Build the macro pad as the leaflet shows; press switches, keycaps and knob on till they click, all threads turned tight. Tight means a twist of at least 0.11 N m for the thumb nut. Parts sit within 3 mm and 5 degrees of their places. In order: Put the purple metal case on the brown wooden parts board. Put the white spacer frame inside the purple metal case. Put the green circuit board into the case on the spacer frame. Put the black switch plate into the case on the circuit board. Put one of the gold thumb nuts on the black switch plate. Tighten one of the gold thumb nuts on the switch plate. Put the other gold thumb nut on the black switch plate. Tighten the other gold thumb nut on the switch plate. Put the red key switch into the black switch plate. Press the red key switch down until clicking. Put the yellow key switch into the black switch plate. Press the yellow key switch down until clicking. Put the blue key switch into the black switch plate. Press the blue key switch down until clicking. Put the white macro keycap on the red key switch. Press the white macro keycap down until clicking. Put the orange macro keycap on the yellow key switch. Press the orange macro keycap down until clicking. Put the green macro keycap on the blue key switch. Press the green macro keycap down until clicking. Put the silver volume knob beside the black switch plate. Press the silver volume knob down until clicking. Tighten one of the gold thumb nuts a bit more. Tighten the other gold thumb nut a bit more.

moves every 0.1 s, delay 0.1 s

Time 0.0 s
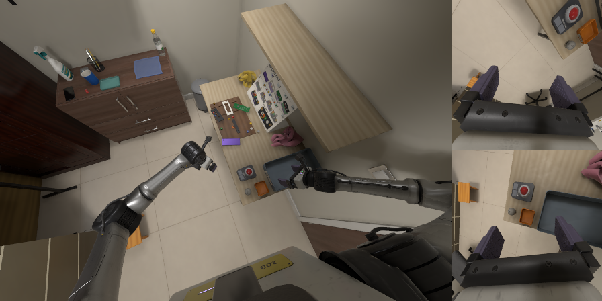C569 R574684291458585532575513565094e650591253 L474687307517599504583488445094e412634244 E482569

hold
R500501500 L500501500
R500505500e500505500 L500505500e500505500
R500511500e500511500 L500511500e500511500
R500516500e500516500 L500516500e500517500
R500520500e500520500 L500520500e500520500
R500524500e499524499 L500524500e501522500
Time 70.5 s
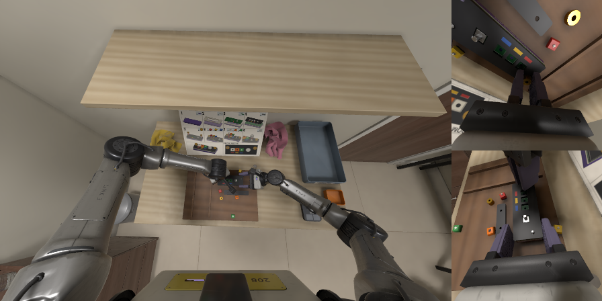C569 R525701283414550503504500600052e616642229 L497701287500600500408500461015e428611287 E500569

L500500500500556500500
L500500500500556500500e510488507
L500500500500556500500e503497502
L500500500501556500500e502499501
L500500500501556500500
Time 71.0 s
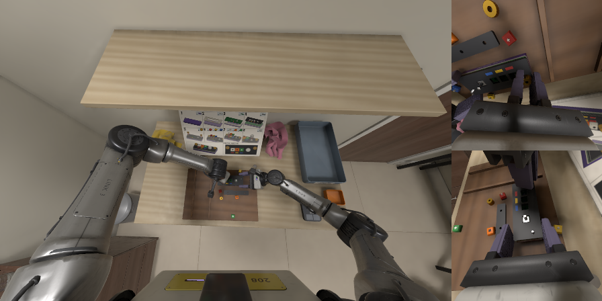C569 R525701283414550503504500600052e616642229 L497701287500600499420500560015e433604291 E500569

L500500500500553500510
L500500500500534501508
hold
hold
L500500500500500500500
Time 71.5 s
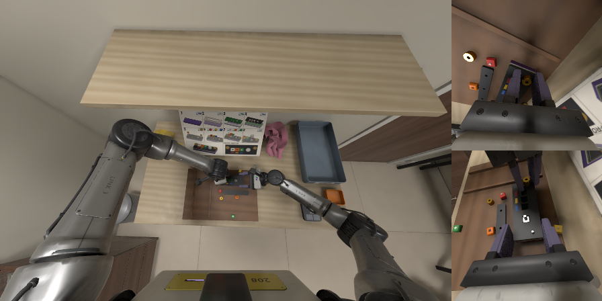C569 R525701283414550503504500600052e616642229 L497701287500600500478500598025e438599293 E500569

hold
hold
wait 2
L500500500500477500500
L500500500500454500500
L499501500500444500500
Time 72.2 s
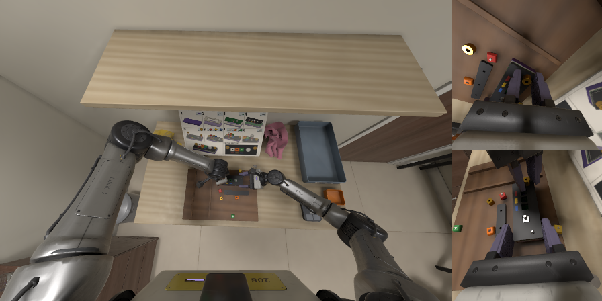C569 R525701283414550503504500600052e616642229 L498701287500600500457500590023e437600293 E500569

L500500500500443500500
L500500500500444500500
L500500500501444500500
L500501500501444500500
L500500500500444500500
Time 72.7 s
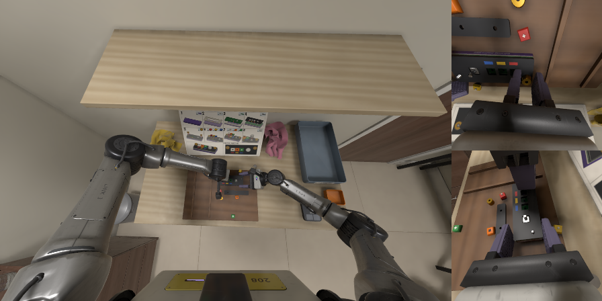C569 R525701283414550503504500600052e616642229 L497701287500600500400500508023e429611287 E500569

L500500500500444500500
L500500500501444500500
L500501499501444500500
L501500499500444499500
L500500500500444499500
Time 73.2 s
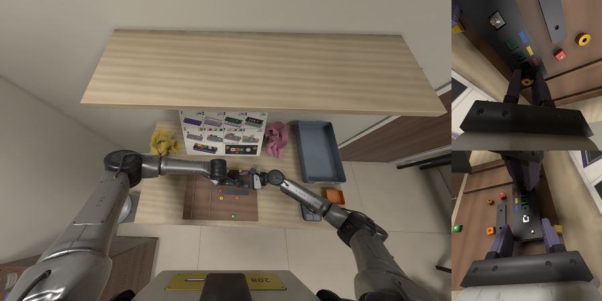C569 R525701283414550503504500600052e616642229 L498701287500600500442500418023e423621279 E500569

L500500500500444500500
L500500500500444500500
L500501500500444500500
L500501500500444501500
L500500500500444501500
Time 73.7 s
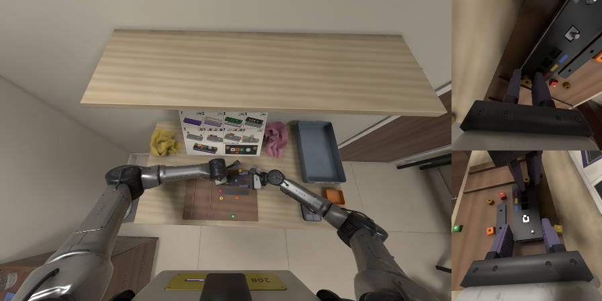C569 R525701283414550503504500600052e616642229 L497701287500600500541499409023e421631270 E500569

L500500500501444500500
L500500500501444500500
L500500500500444500500
L501500500500444500500
L500501499500444500500
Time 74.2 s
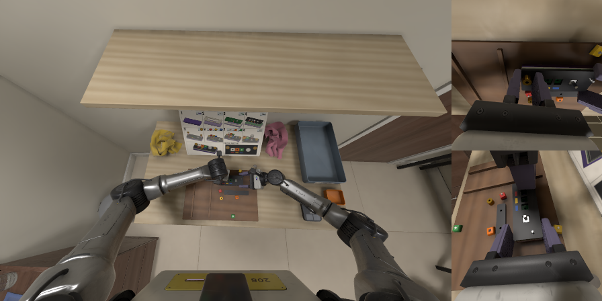C569 R525701283414550503504500600052e616642229 L497701287500600500600500490023e422641259 E500569

L500500499500444500500
L500500500500444501500
L501500500500445501500e508510486
L500500500501445501500e502502496
L499500501501448500500e503503494
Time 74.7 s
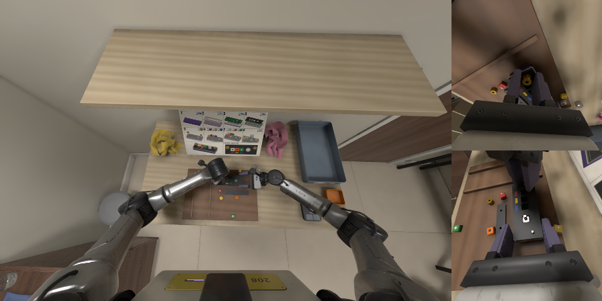C569 R525701283414550503504500600052e616642229 L498701287500600500559500581023e426650248 E500569

L500500500500467500500
hold
L500500500500498500500
L500500500500500500492
L500500500
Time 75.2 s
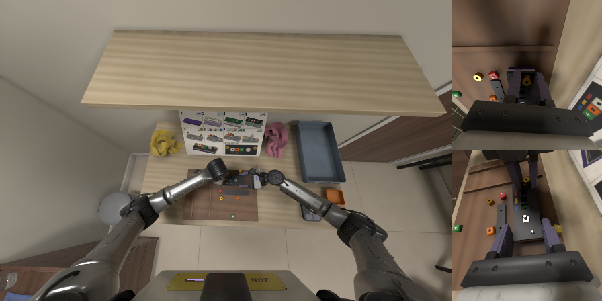C569 R525701283414550503504500600052e616642229 L497701287500600500523500597023e427651245 E500569

hold
L500500500500500500493
hold
L500500500500500500494
L500500500500500500494
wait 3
L500500500500523500500
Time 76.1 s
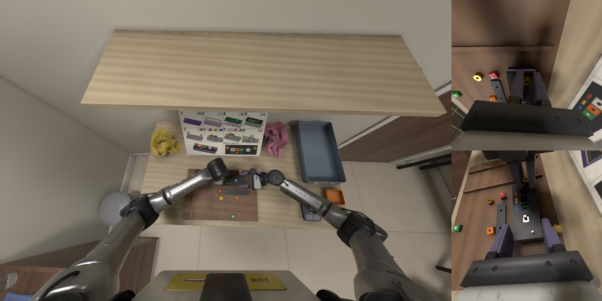C569 R525701283414550503504500600052e616642229 L497701287500600500523500597015e427651246 E500569

L500500500500547500500
L500500500500556500500
L500500500500556500500
L500500500500556500500
L500500500500556500500
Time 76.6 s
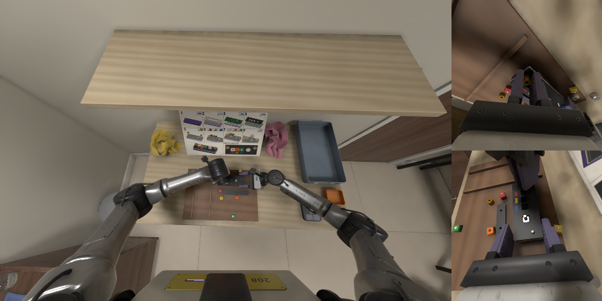C569 R525701283414550503504500600052e616642229 L498701287500600500589500546015e423644255 E500569

L500500500500556500500
L500500500500556500500
L500500500500556500500
L500500500500555500500
L500500500500555500500
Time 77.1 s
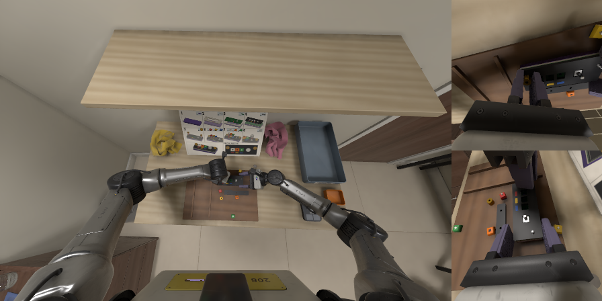C569 R525701283414550503504500600052e616642229 L498701287500600500585500447015e421635266 E500569

L500500500500556500500
L500500500500556500500e504479520
L500500500500556500500
L500500500500556500500
L500501500500556500500
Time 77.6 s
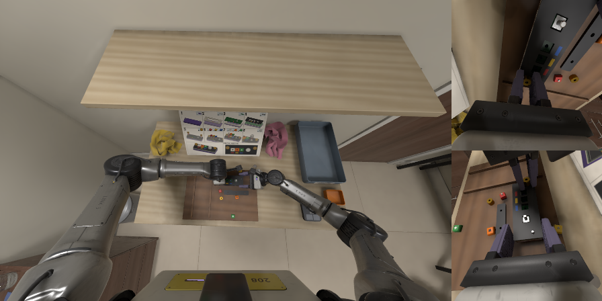C569 R525701283414550503504500600052e616642229 L498701287500600500497500400015e422624277 E500569

L500501500500556500500
L500501500500556500500
L500501500500556501500
L500501500500556501500
L500501500500556500500
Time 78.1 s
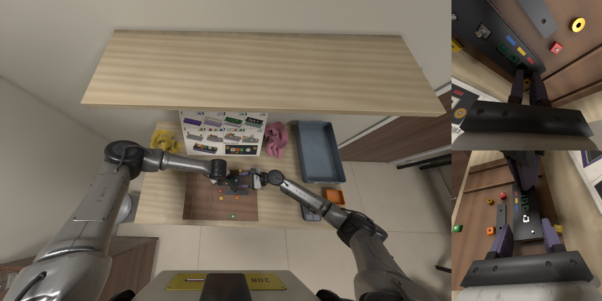C569 R525701283414550503504500600052e616642229 L498701287500600500412500452015e427614284 E500569

L500501500500556500500
L500501500500556500500e515479513
L500501500500556500500
L500501500500556500500e507492505
L500501500500556500500e499503499
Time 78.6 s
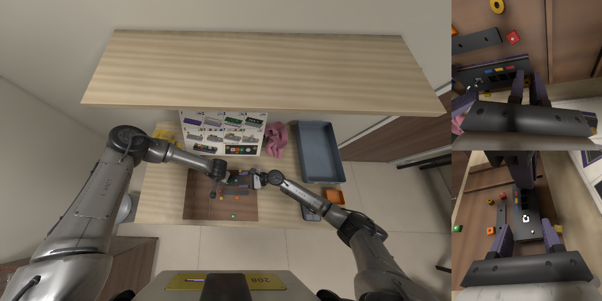C569 R525701283414550503504500600052e616642229 L497701287500600500414500551015e434604291 E500569

L500501500500556500500
L500501500500552500510
L500501500500533500508
hold
L500500500500502500500
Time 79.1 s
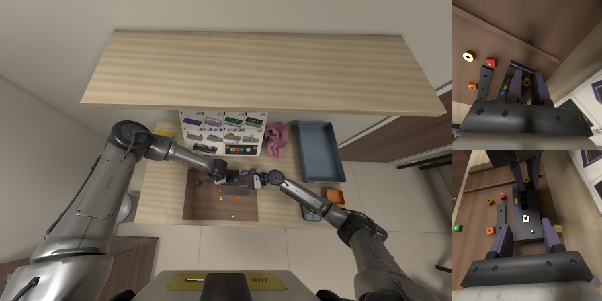C569 R525701283414550503504500600052e616642229 L497701287500600500478500598024e437600293 E500569

hold
hold
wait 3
L500500500500477500500
L500500500500454500500
L500500500500444500500
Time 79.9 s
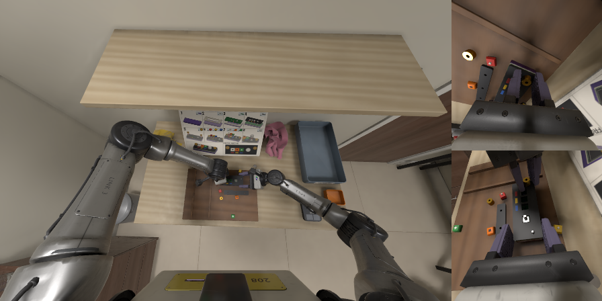C569 R525701283414550503504500600052e616642229 L497701287500600500466500594023e436601292 E500569

L501500500501444500500
L500500500500444500500
L500500500500444500500
L500501500500444500500
L500501500500444500500
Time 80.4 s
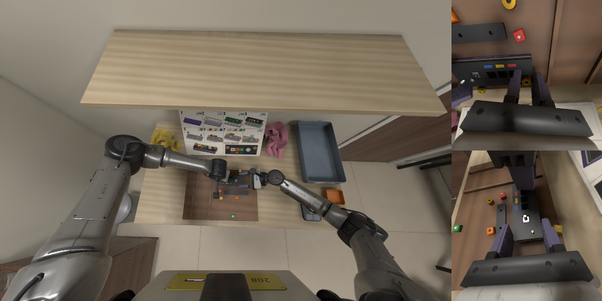C569 R525701283414550503504500600052e616642229 L498701287500600500402500519023e428612286 E500569

L500500500500444500500
L500500500500444500500
L500500500501444500500
L500500500500444500500
L500500500500444500500
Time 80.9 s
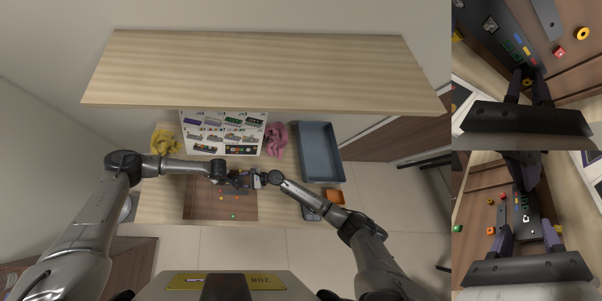C569 R525701283414550503504500600052e616642229 L498701287500600500434500425023e423622279 E500569

L500501500500444500500
L500501499500444500500
L500500499500444500500
L500500500501444501500
L500500500501444501500
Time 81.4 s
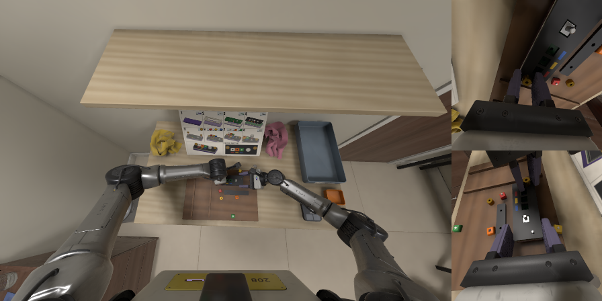C569 R525701283414550503504500600052e616642229 L498701287501600499532499405023e421632269 E500569

L500500500500444500500
L500500500500444500500
L500501500500444500500
L501501500500444500500
L500500500500444500500
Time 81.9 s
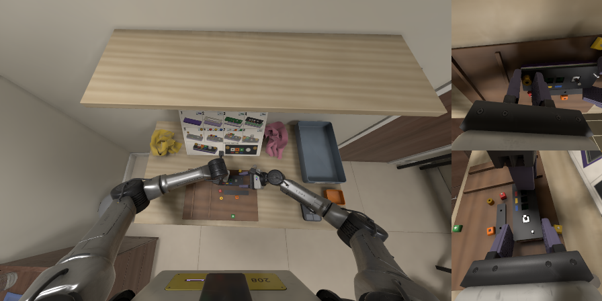C569 R525701283414550503504500600052e616642229 L497701287500600500598500480023e422642258 E500569

L500500500501445501500
L500500499501445501500e509514480
L501500499500444500500e505506490
L500500500500444500500e500500499
L499500501500447500500e501501498
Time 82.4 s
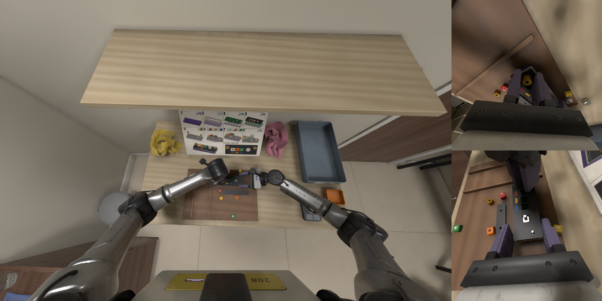C569 R525701283414550503504500600052e616642229 L498701287500600500567500574023e426649248 E500569

L499500500500467500500
L500500500500488500500
hold
L500500500500500500477
L500500500
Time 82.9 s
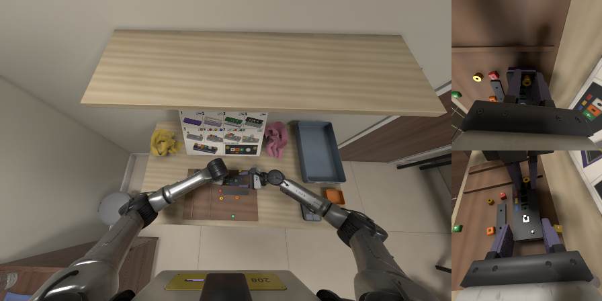C569 R525701283414550503504500600052e616642229 L497701287500600500523500597023e426650247 E500569

hold
hold
hold
hold
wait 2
L500500500500523500500
